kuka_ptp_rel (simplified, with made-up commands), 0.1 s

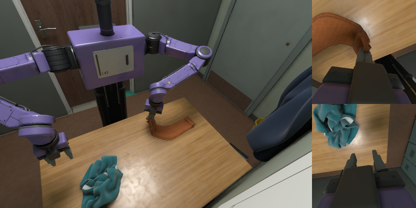R joints 116 81 61 121 -57 -102 71, 419 -341 993, 0 0 -100, 0 -100 0, 50. L joints 88 50 73 131 -77 -84 71, 339 107 905, -3 -11 -99, -58 -80 11, 5. Torso joints 797. Base. Camera 811 -200 1597, -58 40 -71, 50 86 8

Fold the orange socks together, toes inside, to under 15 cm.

R: PTP_REL {A1 0.02, A2 0.03, A3 0.00, A4 0.09, A5 -0.01, A6 -0.03, A7 0.08}
L: PTP_REL {A1 0.03, A2 0.06, A3 -0.05, A4 0.07, A5 -0.05, A6 0.04, A7 0.00}
L: GRIP(3.0)
